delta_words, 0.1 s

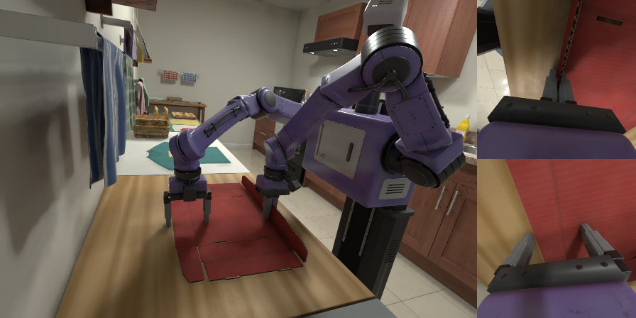R -102 378 607, 4 100 2, 95 -5 31, 93. L 133 378 679, 0 100 0, -95 0 -31, 6. Base. Camera 393, 3 30 95, 99 -11 0

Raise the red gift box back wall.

R right 8 down 4 away 3 tipright 1 close 1 L left 3 down 1 near 1 tipaway 0 close 6 B500500500
